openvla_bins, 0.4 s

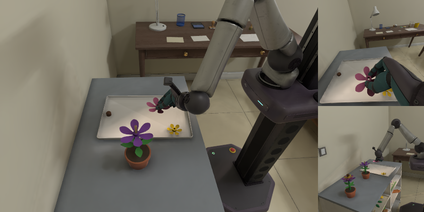R 3 -7 824, -64 42 64, 28 -65 71, 8, tips 15 29 125, 16 60 127, 6 44 68, -10 41 60, -21 40 54. Base. Camera 1533, 2 -74 -68

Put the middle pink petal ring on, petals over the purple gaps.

99 138 67 130 88 93 0 128 128 128 128 128 128 128 128 128 128 128 128 128 128 128 128 128 128
